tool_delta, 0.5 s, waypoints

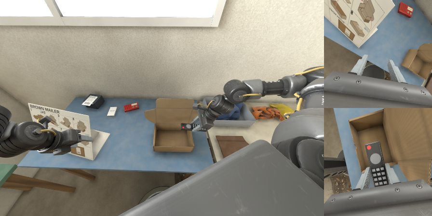R 189 540 349, -38 92 5, 5 -3 100, 41. L -354 455 212, 7 92 38, 93 -21 31, 58. Base. Camera 1520, 0 74 68, 100 0 0

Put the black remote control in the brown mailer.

R583487588505495497489 L500500500500500500500 B500500500
